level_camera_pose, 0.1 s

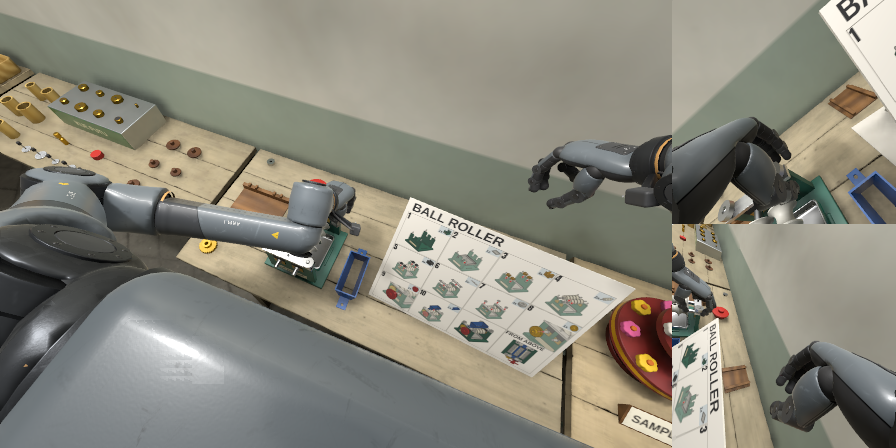R 374 399 291, 1 100 0, -29 0 96, 21, tips 17 28 123, 25 66 125, 6 65 125, -13 40 67. L 13 601 369, 0 100 2, -42 1 -91, 34, tips 17 -23 123, 26 -70 124, 6 -77 126, -13 -40 67. Base. Head 22 60. Camera 1548, 0 87 50, 100 0 0
R594600323501600500471500596021t500500500i500500500m500500500r500500500 L503650342500600502458501409034t500500500i500500500m500500500r500500500 B500500500 E500500

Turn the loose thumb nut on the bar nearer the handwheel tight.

R593600322501600500471500596021 L504650347500600501458501409030t500499500m500509498
